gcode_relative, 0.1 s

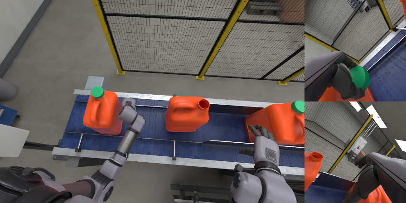R 460 -302 922, 43 0 -90, 90 0 43, 96, tips 15 -12 123, 26 105 124, 5 106 125, -16 106 122, -40 102 103. L 432 289 681, -8 20 -98, -93 -36 0, 64, tips 14 -9 125, 24 -89 129, 5 -86 125, -12 -43 56, -28 -40 50. Base. Head 26 66. Camera 214 26 1497, 37 18 -91, 43 -90 0

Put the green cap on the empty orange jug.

T2 G91 G1 X11.3 Y4.5 Z20.3 A0.0 B0.0 C1.5 S48.7
